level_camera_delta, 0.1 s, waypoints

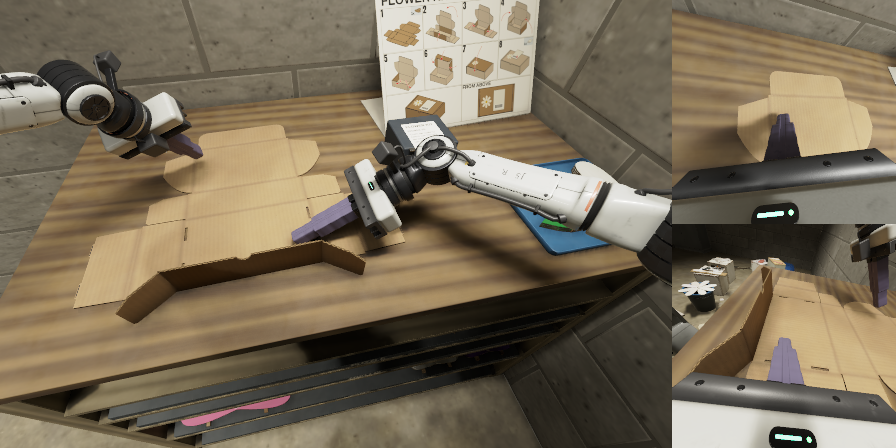R -62 426 331, -85 48 -20, -24 -2 97, 0. L -298 394 533, 12 79 60, 91 -33 26, 0. Base. Head -3 50. Camera 1264, 0 76 64, 100 0 0

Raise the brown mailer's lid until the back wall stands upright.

R504526497500500493501 L496487501497500514516 B500500500 E501500
